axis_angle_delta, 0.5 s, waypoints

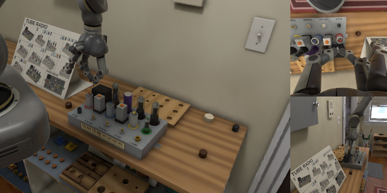R 444 277 179, -1 5 -100, -26 97 5, 1, tips 0 -15 175, 30 102 173, 0 10 178, -30 95 176. Base. Camera 53 -463 610, 57 63 -52, 77 -63 7

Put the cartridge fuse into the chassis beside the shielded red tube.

position: -7.1 -1.5 -4.9; rotation: -0.18 0.44 -0.88 0.5; gripper: 0.0; thumb: 0.0 0.6 -0.2; index: 0.0 -0.8 0.4; middle: 0.0 -1.1 -0.4; ring: 0.0 -0.1 0.0
base: 0.0 0.0 0.0
